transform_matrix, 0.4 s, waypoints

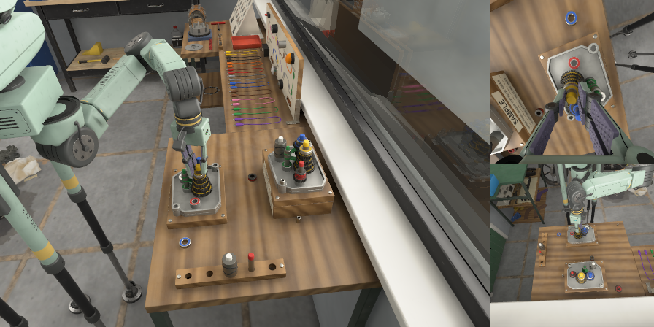R 553 -65 138, 1 -1 -100, -92 39 -2, 21. Base. Camera 602 -745 708, 9 76 -65, 99 -15 -3
matrix: -0.391 -0.920 0.014 0.553 -0.920 0.391 -0.005 -0.065 -0.001 -0.015 -1.000 0.138; gripper: 0.021
base: 0.000 0.000 0.000

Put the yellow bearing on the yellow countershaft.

matrix: -0.391 -0.920 0.004 0.550 -0.920 0.391 0.001 -0.071 -0.002 -0.003 -1.000 0.175; gripper: 0.025
